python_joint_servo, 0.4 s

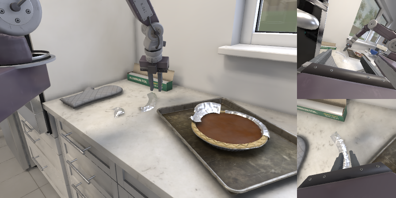R joints 43 59 85 27 22 -52, 461 -499 78, 31 -5 -95, -25 -97 -3, 25. L joints 29 52 117 70 89 17, 387 89 283, 16 -98 -7, -98 -17 12, 110. Torso joints 838. Camera -392 -475 375, 93 1 -38, 0 -100 -3
right.servo_j([0.753, 1.036, 1.484, 0.474, 0.392, -0.910])
right.gripper.move(0.025)
left.servo_j([0.512, 0.911, 2.051, 1.218, 1.561, 0.291])
left.gripper.move(0.110)
torso.move(0.838)

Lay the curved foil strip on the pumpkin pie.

right.servo_j([0.685, 1.126, 1.455, 0.612, 0.281, -1.018])
left.servo_j([0.513, 0.910, 2.054, 1.216, 1.561, 0.288])
